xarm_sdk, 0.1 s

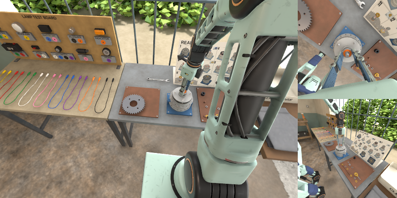R 469 -6 151, 0 0 -100, 83 -56 0, 36. Base. Camera -9 143 710, 57 6 -82, 11 -99 0
arm.set_servo_cartesian([468.9, -5.7, 150.7, -179.9, -0.2, 55.6])
arm.set_gripper_position(221)
base.move(0.0, 0.0, 0.0)

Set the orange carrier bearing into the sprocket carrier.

arm.set_servo_cartesian([469.0, -5.7, 148.1, -179.9, -0.2, 55.6])
arm.set_gripper_position(205)
base.move(0.0, 0.1, 0.0)
